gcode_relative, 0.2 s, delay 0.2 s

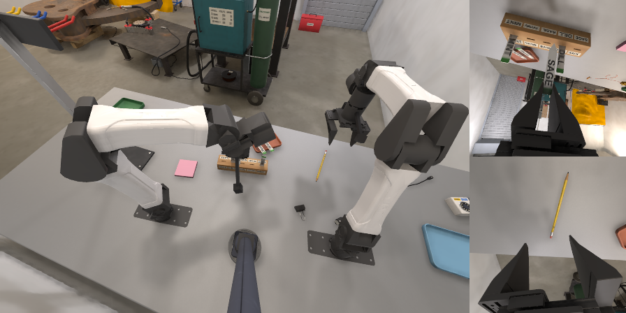R 396 -297 121, -4 -2 -100, -9 100 -2, 75. L 262 67 153, 70 3 -71, -4 100 0, 15. Camera -89 13 634, 56 11 -82, 19 -98 0

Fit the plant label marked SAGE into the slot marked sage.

T2 G91 G1 X9.0 Y18.4 Z-4.3 A-0.2 B-0.1 C0.1 S12.5
